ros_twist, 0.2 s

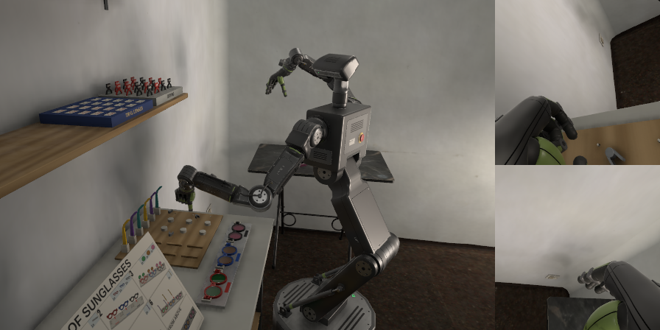R 481 -177 452, 0 0 -100, 100 0 0, 96, tips 15 -12 123, 21 106 124, 4 106 125, -13 107 122, -28 104 102. L 423 509 45, 0 0 -100, -84 55 0, 11, tips 17 -28 106, 17 -65 107, 6 -43 74, -10 -40 66, -21 -39 59. Base. Camera -700 1477 782, 60 -72 -34, -77 -64 1

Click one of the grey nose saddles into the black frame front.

right_twist: {linear: {x: 0.000, y: 0.000, z: 0.000}, angular: {x: 0.00, y: 0.00, z: 0.00}}
right_gripper: {position: 0.096}
right_thumb: {thumb_x: 0.000, thumb_y: 0.000, thumb_z: 0.000}
right_index: {index_x: 0.000, index_y: 0.000, index_z: 0.000}
right_middle: {middle_x: 0.000, middle_y: 0.000, middle_z: 0.000}
right_ring: {ring_x: 0.000, ring_y: 0.000, ring_z: 0.000}
right_little: {little_x: 0.000, little_y: 0.000, little_z: 0.000}
left_twist: {linear: {x: -0.068, y: -0.035, z: 0.000}, angular: {x: 0.01, y: 0.00, z: 0.70}}
left_gripper: {position: 0.010}
left_thumb: {thumb_x: 0.000, thumb_y: 0.000, thumb_z: 0.000}
left_index: {index_x: 0.000, index_y: 0.000, index_z: 0.000}
left_middle: {middle_x: 0.000, middle_y: 0.000, middle_z: 0.000}
left_ring: {ring_x: 0.000, ring_y: 0.000, ring_z: 0.000}
left_little: {little_x: 0.000, little_y: 0.000, little_z: 0.000}
cmd_vel: {linear: {x: 0.000, y: 0.000}, angular: {z: 0.00}}
